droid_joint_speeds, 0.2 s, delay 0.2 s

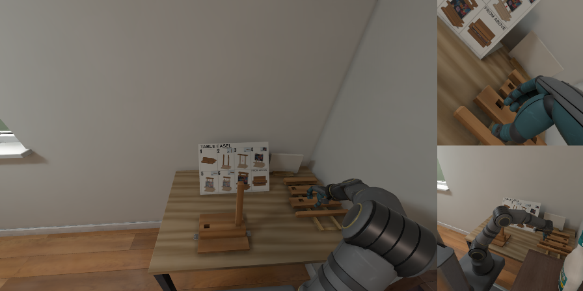R joints 61 29 14 94 33 40 -72, 443 -312 129, -3 2 -100, 100 1 -3, 32, tips 13 17 104, 18 62 105, 3 62 105. Torso joints 460. Base. Camera 29 153 714, 84 -5 -53, -5 -100 0

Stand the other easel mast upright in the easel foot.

[0.06, 0.61, -0.08, -0.77, -0.03, 0.38, 0.06, 0.60, 0.000, 0.000, 0.000, 0.000, 0.000, 0.000, 0.000, 0.000, 0.000, 0.000, 0.000, 0.000, 0.00]
